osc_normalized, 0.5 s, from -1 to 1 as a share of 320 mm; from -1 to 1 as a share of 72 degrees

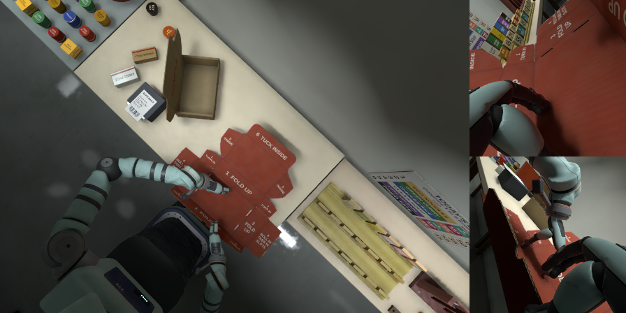R 383 -71 853, 27 27 -92, 63 67 38, 44, tips 10 14 104, 18 70 106, 3 71 105. L 504 44 794, 1 -2 -100, -45 89 -2, 75, tips 13 4 104, 18 -84 105, 3 -83 105. Base. Camera 589 11 2084, 5 6 -100, 70 -71 0

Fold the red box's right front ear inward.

[-0.017, -0.280, -0.030, 0.068, -0.052, 0.126, -0.23, 0.005, -0.010, 0.001, 0.000, 0.000, 0.000, 0.000, 0.000, 0.000, 0.000, -0.002, 0.000, 0.000, 0.000, 0.000, -0.97, -0.002, 0.004, -0.001, 0.000, 0.000, 0.000, 0.000, 0.000, 0.000, 0.000, 0.000, 0.000]
